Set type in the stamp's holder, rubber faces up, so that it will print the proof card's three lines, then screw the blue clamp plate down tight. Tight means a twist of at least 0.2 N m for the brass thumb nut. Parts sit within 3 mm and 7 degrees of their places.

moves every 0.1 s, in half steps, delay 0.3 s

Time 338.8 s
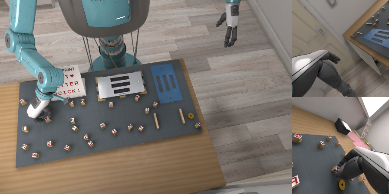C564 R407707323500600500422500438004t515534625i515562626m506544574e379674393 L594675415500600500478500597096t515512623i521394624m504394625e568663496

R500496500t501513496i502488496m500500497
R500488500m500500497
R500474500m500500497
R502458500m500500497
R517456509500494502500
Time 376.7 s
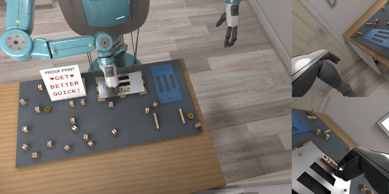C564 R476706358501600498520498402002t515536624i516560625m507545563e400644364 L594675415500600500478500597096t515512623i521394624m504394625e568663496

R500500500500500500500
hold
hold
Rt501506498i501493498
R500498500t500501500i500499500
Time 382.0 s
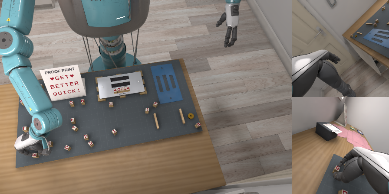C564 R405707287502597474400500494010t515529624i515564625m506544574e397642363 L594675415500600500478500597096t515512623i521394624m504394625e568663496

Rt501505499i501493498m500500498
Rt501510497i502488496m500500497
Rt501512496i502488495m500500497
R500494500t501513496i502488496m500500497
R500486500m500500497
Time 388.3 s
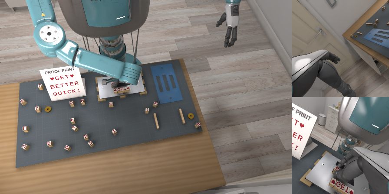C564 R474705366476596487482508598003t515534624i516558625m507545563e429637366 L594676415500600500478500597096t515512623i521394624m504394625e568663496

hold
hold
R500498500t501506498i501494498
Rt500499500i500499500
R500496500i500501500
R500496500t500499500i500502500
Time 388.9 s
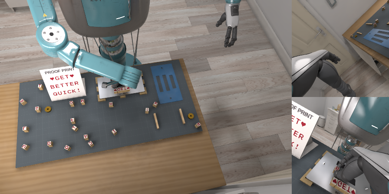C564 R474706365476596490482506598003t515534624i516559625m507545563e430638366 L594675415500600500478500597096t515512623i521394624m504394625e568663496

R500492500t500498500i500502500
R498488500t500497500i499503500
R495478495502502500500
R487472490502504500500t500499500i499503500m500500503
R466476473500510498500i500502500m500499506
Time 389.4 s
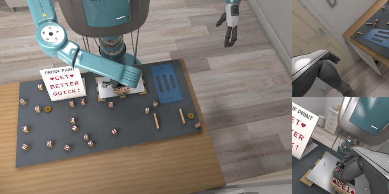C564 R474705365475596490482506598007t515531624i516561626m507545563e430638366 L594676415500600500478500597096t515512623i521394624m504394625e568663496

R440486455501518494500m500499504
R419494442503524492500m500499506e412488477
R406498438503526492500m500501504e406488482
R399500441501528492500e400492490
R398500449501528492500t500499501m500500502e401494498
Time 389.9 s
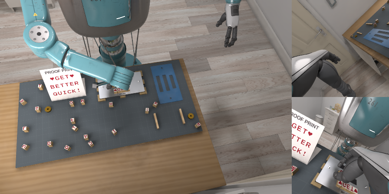C564 R467699360477597492489505599010t515529624i515565626m507544567e421635362 L594676415500600500478500598096t515512623i521394624m504394625e568663496

R397500455501528492500m499500502
R397500461501528492500
R393500468499528492500m500500502
R391500474499528492500
R390500480499528492500m500499501e411490530
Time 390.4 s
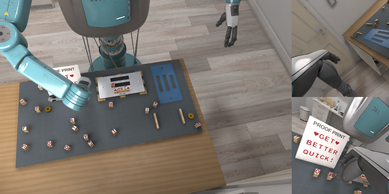C564 R441699346483599499515503599011t515528625i515565626m507544572e395633360 L594675415500600500478500598096t515512623i521394624m504394625e568663496

R389500486499528492500e414486534
R388500494497528492500
R387500500497528492500
R386500508497528492500
R387502512497528493500
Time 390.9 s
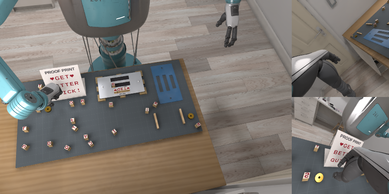C564 R413699339491600502540502592011t515528625i515565626m506544574e371631368 L594676415500600500478500598096t515512623i521394624m504394625e568663496

R401508514497524493500
R423512513499518496500
R454514510498510498500
R481512505
R496506501500502500500
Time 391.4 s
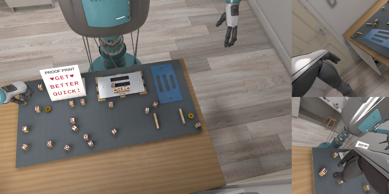C564 R384700341499600500561500579011t515528625i515565626m506543574e351629381 L594675415500600500478500598096t515512623i521394624m504394625e568663496

hold
hold
hold
hold
R503502494
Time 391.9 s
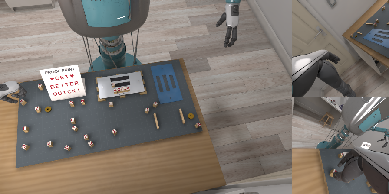C564 R378702342500600500565500576011t515528625i515565626m506543574e349630384 L594675415500600500478500597096t515512623i521394624m504394625e568663496

R505504491e510496489
R505508493500502500500
R502512498
R500518502
R500520500
R500516500
R500512500
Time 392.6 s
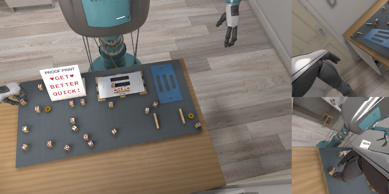C564 R379704341500600500566500575011t515528625i515565626m506543574e350630383 L594676415500600500478500598096t515512623i521394624m504394625e568663496

hold
hold
hold
Rt500507500i500494500
hold
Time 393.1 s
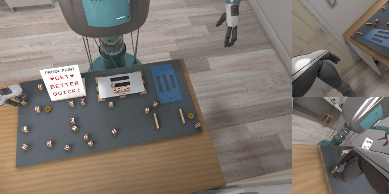C564 R379707341500600500566500575011t515528625i515565626m506543574e351631382 L594675415500600500478500597096t515512623i521394624m504394625e568663496

Rt500502499i500498499
Rt501507498i501494498m500500499
Rt501511497i502490497m500500497
Rt501514496i502487496
R500496500i502487496m500500497
R500486500t501513496m500500497
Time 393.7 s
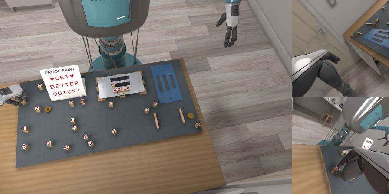C564 R379707341500600500566500575004t515533624i516560625m506543574e351631382 L594676415500600500478500597096t515512623i521394624m504394625e568663496

R500472500m500500497
R502458500i502488496m500500497
R519456497500510500500t502512496i502489496m500500497
R542466490502524498500t501511497m500500497
R572480488503542496500t501510497i501490497m500500497
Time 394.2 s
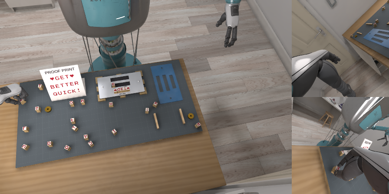C564 R379704341500600500566500575002t515534624i516559625m506544569e350630383 L594676415500600500478500597096t515512623i521394624m504394625e568663496

R599492486503558496500m500500497
R613498490503568496500e493498507
R618502495501572496500m500501498e491496509
R617502501501574494500t501509497i501491497e490496511
R616500509499574494500i501492497
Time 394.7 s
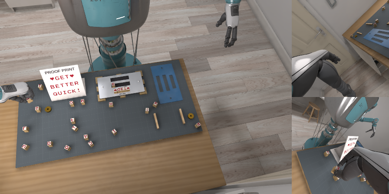C564 R393697339501600501584499554002t515534624i516559625m506544565e349628384 L594676414500600500478500597096t515512623i521394624m504394625e568663496

R605500515499568494500t501508498
R590500517497556493500
R578500517497550493500t501511497i502489497
R574500521499546496500t502513496i502488496
R571500524499544496500e516530490
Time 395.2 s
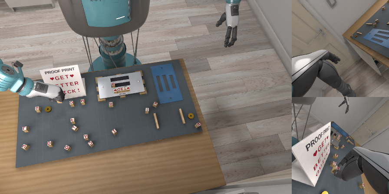C564 R422697340504600500600496492003t515534624i516559625m506545563e347628385 L594675415500600500478500598096t515512623i521394624m504394625e568663496

R571500526499544496500t501512496i501489496e523556493
R573502529497550495500t501510497i501490497e535576495
R586502537496560497500e561594487
R598500547495570495500e598608478
R605498556493574495500t501509497i502491497e633612475
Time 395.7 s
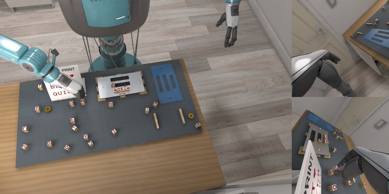C564 R442697346506600497588493453003t515534624i516559625m506545563e352633382 L594676415500600500478500597096t515512623i521394624m504394625e568663496

R600498561492572497500
R590502564494564499500i501491497
R571506555496552499500i501491497
R543512537498532500500t501511497i501489497
R519518519498516502500t501512496i502488496
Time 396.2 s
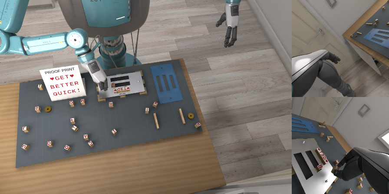C564 R466697358506599489546488412003t515534624i516559625m506545563e379660378 L594676414500600500478500597096t515512623i521394624m504394625e568663496

R507520507
R502518502t501511497i502489496
R500512500t501510497i502490497
R500506500
R500502500
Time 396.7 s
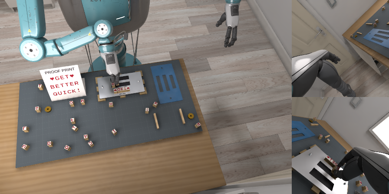C564 R477700366503599486520486403003t515534624i516559625m506545563e400670382 L594675415500600500478500598096t515512623i521394624m504394625e568663496

hold
hold
Rt501510497i501491497
Rt501509497
hold
hold
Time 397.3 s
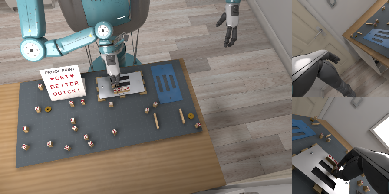C564 R477702366503599486521486403003t515534624i516559626m506545563e399671382 L594675415500600500478500597096t515512623i521394624m504394625e568663496

R498502500t501511497i501490497
R496504499498504498500t502512497i502489496
R494508499494506497500e494500501
R494508499496506497500t502511497
R494508497i501490497
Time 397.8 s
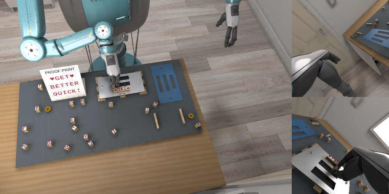C564 R477702366503599486520486403003t515534624i516559625m506545563e399671382 L594676415500600500478500597096t515512623i521394624m504394625e568663496

R496506499t501510497
R497504504502500500500
R500502502508500503500t501509497i501491497
R501504496514500504500
R501506494516500502500t501508498i501492498
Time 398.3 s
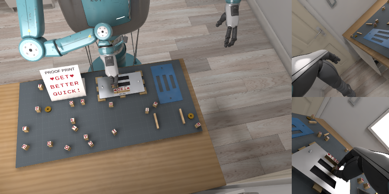C564 R475704366504599484517484403003t516534624i516559626m506545563e398671383 L594676415500600500478500597096t515512623i521394624m504394625e568663496

R499508494516500502500i501491497
R497508495t501509498
R499506496506500501500t501508498i501491497
Ri501492498
Rt501508498i501493498
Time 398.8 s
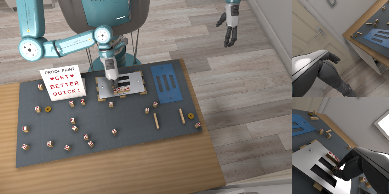C564 R475705365501600496517495402003t516534624i516559626m506545563e398671382 L594675415500600500478500597096t515512623i521394624m504394625e568663496

Rt501507498
Rt501506498i501494498m500500501
Ri501495498
Rm500500502
Ri501494498
Rt500503499i500497499m500500501
Rt500499500i500500501m500500499
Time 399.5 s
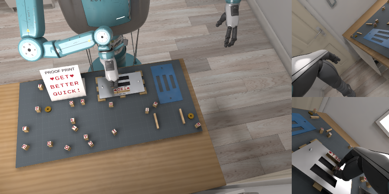C564 R475706365501600497517497402004t516534624i516560625m506545564e398670382 L594676415500600500478500597096t515512623i521394624m504394625e568663496

R500498500t500499500i500501500
R500496500t500498500i500502500
R500494500t500498500
R500490500t500496500i499504500
R496480497500498500500t500497500m500500502
R493470491500494500500m500501504
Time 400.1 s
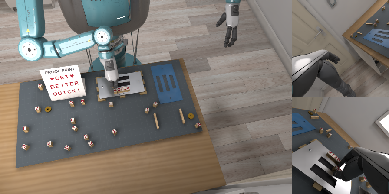C564 R475706365501600497517497402006t516532624i516561626m507545564e398670382 L594675415500600500478500597096t515512623i521394624m504394625e568663496

R476474468500484502500m500500505
R456484441502472502500m500498507e425456475
R438494414502460500500m500499506e392440476
R426498398502452500500m500499504e383430487
R420500394502448500500m500500502
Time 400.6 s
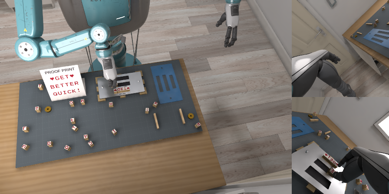C564 R473700362501600497523497403012t515529624i515565626m507545567e395668380 L594676415500600500478500597096t515512623i521394624m504394625e568663496

R419498391502446500500m500500502
R419498391502446500500
R419498389502448500500
R427504401502454500500
R441510419500462500500
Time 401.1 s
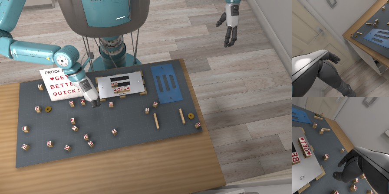C564 R454700337500600499561499421011t515529624i515565626m507543573e369650377 L594675415500600500478500598096t515512623i521394624m504394625e568663496

R465512450500474500500
R483510477
R495508493498496500500
hold
hold
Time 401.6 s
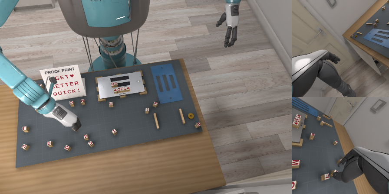C564 R438701314500600500586500448011t515529624i515565626m507543574e366642374 L594676414500600500478500597096t515512623i521394624m504394625e568663496

hold
hold
R500508498
R501514496
R500520498
R500520500
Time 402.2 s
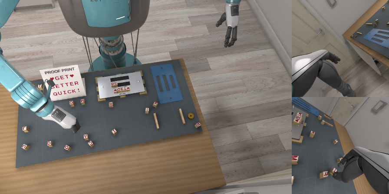C564 R437702313500600499586500450011t515529624i515565626m507543574e366642374 L594676415500600500478500597096t515512623i521394624m504394625e568663496

R500516500
R500510498
R500506500
hold
hold
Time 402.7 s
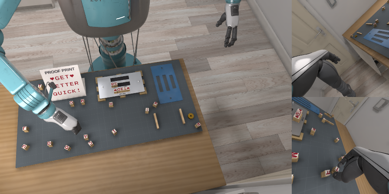C564 R437706313500600500586500450011t515529624i515565626m507543574e367644374 L594675415500600500478500597096t515512623i521394624m504394625e568663496

hold
Rt500505500i501494500
hold
Rt500505500i501494500
Rt500502499i500497499
Rt500506498i501493498m500500498
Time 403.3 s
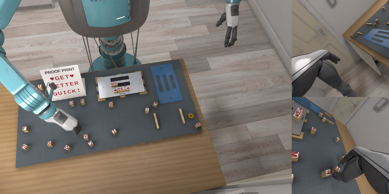C564 R437707313500600499586500450010t515529624i515564626m507543574e367644374 L594675415500600500478500597096t515512623i521394624m504394625e568663496

Rt501511497i502488496m500500497
R500496500t501513496i502487496m500500497
R500486500t501513496m500500497
R500472500500498500500m500500497
R502458500m500500497
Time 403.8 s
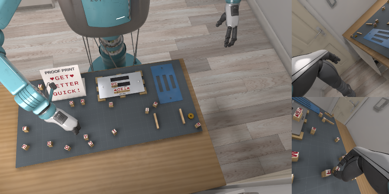C564 R437707313500600499586500450003t515533624i516559625m507544573e367644374 L594676415500600500478500597096t515512623i521394624m504394625e568663496

R509456509502488500500m500500497
R519466523502472502500
R535480539501452504500t501511497i502489496m500500497
R549490556501432504500m500500497
R555498565501420504500m500500497e544500476
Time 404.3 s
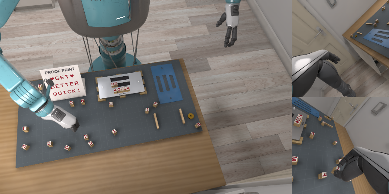C564 R438699314500600500588500453002t515534624i516559625m507544568e366642374 L594675415500600500478500597096t515512623i521394624m504394625e568663496

R557500569501416504500t501511497m500501497
R557500569501416506500i501490497
R557502569499416506500
R557500569499416506500
R555500569497416504500
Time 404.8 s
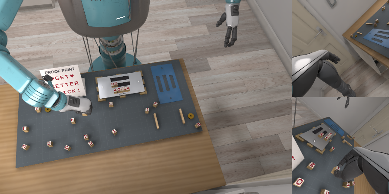C564 R450697328496600499599504511003t515533624i516558625m507544564e375641369 L594675415500600500478500597096t515512623i521394624m504394625e568663496

R555500569497416504500t501509498i502491497e580494481
R557500569497416504500t501508498e583490486
R557500569495416503500t501507498
R555500569495416503500t501507498i501493498
R551502566496422501500
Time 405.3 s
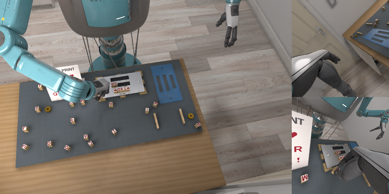C564 R464697346495600493563508577003t515534624i516559626m507545563e394642364 L594676415500600500478500597096t515512623i521394624m504394625e568663496

R548506559496428499500t501507498i500494498m500500501
R536514546498444500500t501506498
R522522527498466502500
R510524514500486500500
R503518505500496500500t501509497i502491497
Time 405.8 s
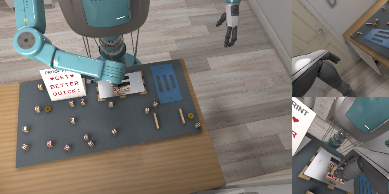C564 R478698363502599487495513599004t515533624i516559626m507545563e416641363 L594676415500600500478500597096t515512623i521394624m504394625e568663496

R500510500t501511497i502490497
R500504500t501512497i502489496m500500499
R500502500t501512496i501488495
hold
Ri502489496
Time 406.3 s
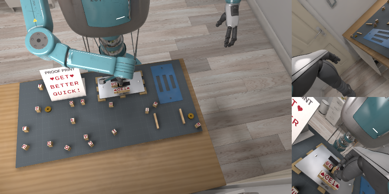C564 R482702367503599487479514597003t516534624i516559625m507545564e421643365 L594675415500600500478500598096t515512623i521394624m504394625e568663496

Rt501512496i502488496
hold
hold
R498502500
R494504499
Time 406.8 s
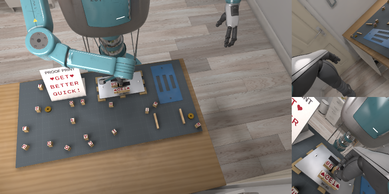C564 R482702367503599487480514597003t516534624i516559625m507545563e421643365 L594676415500600500478500597096t515512623i521394624m504394625e568663496

R494506499
R494508499
R498506502
R497504504502500500500
R500502502508500503500
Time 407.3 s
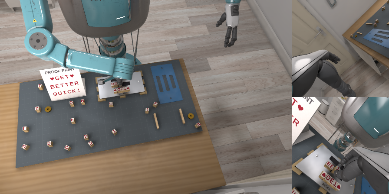C564 R481703367503599487480514597003t516534624i516559625m507545563e421643365 L594675415500600500478500597096t515512623i521394624m504394625e568663496

R501504496514500504500e518496503
R501506494516500504500
R499506494514500502500
R499508496510500501500
R498506498506500501500
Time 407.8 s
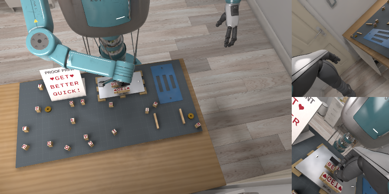C564 R480704367502600492480508598003t516534624i516559625m507545563e422644366 L594675415500600500478500597096t515512623i521394624m504394625e568663496

R498504498
hold
hold
hold
hold
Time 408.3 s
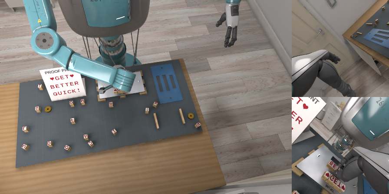C564 R480706366500600500479500598003t516534624i516559625m507545563e425644367 L594676415500600500478500597096t515512623i521394624m504394625e568663496

hold
hold
R498502500
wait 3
R500498500t501506498i501494498
Rt501500500i500499500
R500498500t500499500i500501500
R500494500t500499500i500502500
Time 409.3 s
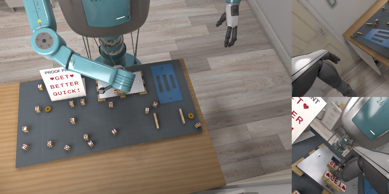C564 R480706366500600500480500598003t515534624i516559625m507545563e425645367 L594676415500600500478500597096t515512623i521394624m504394625e568663496

R500484500t500498500i500502500
R498468500t500497500i500503500
R494432499t500498500
R486400498i500502500m500500502e472442472
R462380497503502496500m500499507e447416462
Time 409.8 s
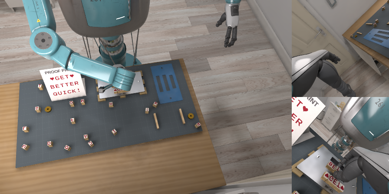C564 R480704366500600500480500598007t515531624i516561625m507545563e424644366 L594676415500600500478500597096t515512623i521394624m504394625e568663496

R436376497503502494500t500499500i499501500m499499505e416416468
R411394497503504492500m499498505e396440479
R400420496503504492500m500498504e386466494
R394456495505504493500m500499504e386484506
R394482495505504493500e389494516
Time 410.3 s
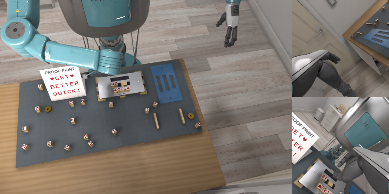C564 R470676366504600500480501598010t515529624i515564625m506544568e412629359 L594675415500600500478500598096t515512623i521394624m504394625e568663496

R394496495503506492500m500501502
R394500493503506492500
R394500495503504492500m500501502
R396500495501504492500
R396500495501504492500e409490554
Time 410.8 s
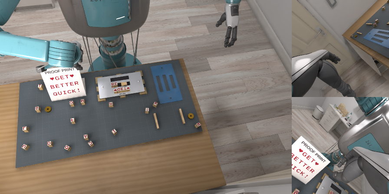C564 R443668364511599501485501599010t515529624i515565625m507542573e382624362 L594676415500600500478500598096t515512623i521394624m504394625e568663496

R396502495503504492500e417488557
R396502495501504492500e425488560
R396502493501504492500
R400504494501504492500
R410512495501504494500
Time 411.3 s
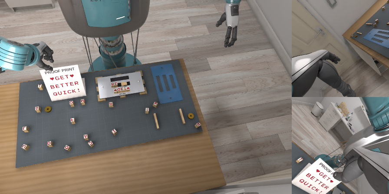C564 R415668363520598502489500599010t515529624i515565625m507543574e357623375 L594676415500600500478500598096t515512623i521394624m504394625e568663496

R434528496501502496500
R458544498500502498500
R482564499
R494580499
R500592498
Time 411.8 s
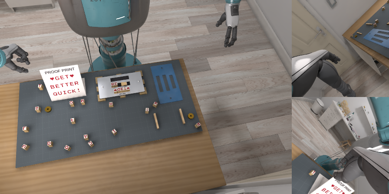C564 R393672362526597502492500600010t515529624i515565625m507543574e343622389 L594675415500600500478500598096t515512623i521394624m504394625e568663496

R500594498
R500580500e512518490
R500562502
R500540500
R500526500
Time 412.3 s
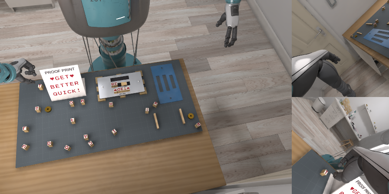C564 R392694361526597502493499600010t515529624i515565625m507543574e344628389 L594675415500600500478500597096t515512623i521394624m504394625e568663496

R500512498
hold
hold
hold
hold
